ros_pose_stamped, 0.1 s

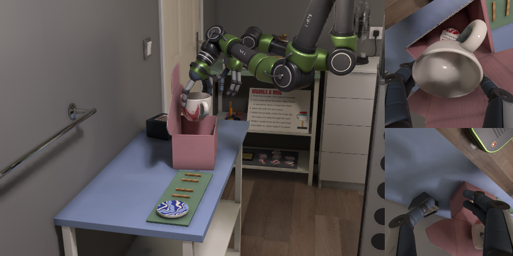R 495 -225 205, 22 22 -95, -71 71 0, 54, tips 0 -36 146, 12 35 146, -12 35 146. L 551 12 225, 21 -9 -97, 39 92 0, 102, tips 0 59 146, 12 -60 147, -12 -60 147. Base. Camera 29 1607 702, 30 -90 -33, -95 -31 -2
right_pose: {position: {x: 0.4953, y: -0.2246, z: 0.2047}, orientation: {x: -0.378, y: 0.913, z: 0.061, w: 0.143}}
right_gripper: {position: 0.0538}
right_thumb: {thumb_x: 0.0000, thumb_y: -0.0364, thumb_z: 0.1456}
right_index: {index_x: 0.0115, index_y: 0.0345, index_z: 0.1461}
right_middle: {middle_x: -0.0115, middle_y: 0.0345, middle_z: 0.1461}
left_pose: {position: {x: 0.5510, y: 0.0120, z: 0.2247}, orientation: {x: 0.198, y: 0.973, z: -0.025, w: 0.115}}
left_gripper: {position: 0.1021}
left_thumb: {thumb_x: 0.0000, thumb_y: 0.0590, thumb_z: 0.1465}
left_index: {index_x: 0.0115, index_y: -0.0604, index_z: 0.1472}
left_middle: {middle_x: -0.0115, middle_y: -0.0601, middle_z: 0.1471}
base: {forward: 0.0000, left: 0.0000, turn_left: 0.000}

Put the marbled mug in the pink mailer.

right_pose: {position: {x: 0.4955, y: -0.2250, z: 0.2045}, orientation: {x: -0.378, y: 0.913, z: 0.061, w: 0.143}}
right_gripper: {position: 0.0539}
right_thumb: {thumb_x: 0.0000, thumb_y: -0.0359, thumb_z: 0.1449}
right_index: {index_x: 0.0115, index_y: 0.0349, index_z: 0.1461}
right_middle: {middle_x: -0.0115, middle_y: 0.0349, middle_z: 0.1461}
left_pose: {position: {x: 0.5515, y: 0.0133, z: 0.2131}, orientation: {x: 0.194, y: 0.973, z: -0.026, w: 0.121}}
left_gripper: {position: 0.0876}
left_thumb: {thumb_x: 0.0000, thumb_y: 0.0408, thumb_z: 0.1485}
left_index: {index_x: 0.0115, index_y: -0.0411, index_z: 0.1484}
left_middle: {middle_x: -0.0115, middle_y: -0.0408, middle_z: 0.1484}
